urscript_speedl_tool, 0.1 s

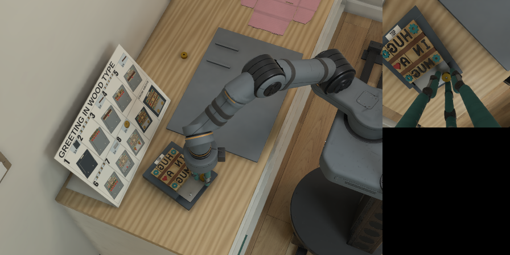R -63 1610 673, 0 100 0, 52 0 86, 29. Base. Camera 1644, -6 88 47, 100 6 0

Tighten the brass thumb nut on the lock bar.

speedl(in_tool([0.000, 0.000, 0.000, 0.01, 0.00, 1.77]), a=5)
rq_move(212)
set_base([0.000, 0.000, 0.00])
